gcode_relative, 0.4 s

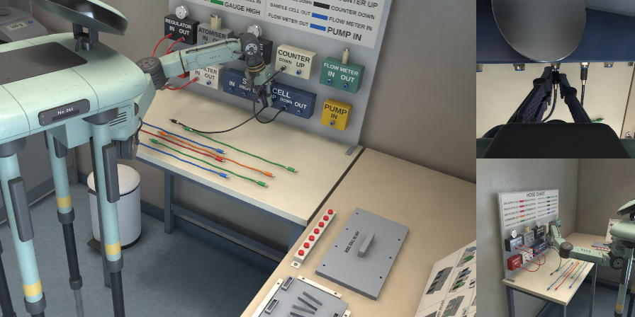R 885 0 117, 33 -17 -93, 24 -94 26, 11. Base. Camera -469 -1131 984, 62 57 -54, 71 -70 8

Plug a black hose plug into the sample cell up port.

G91 G1 X4.7 Y1.3 Z-1.0 A0.0 B-0.6 C-0.1 S0.0
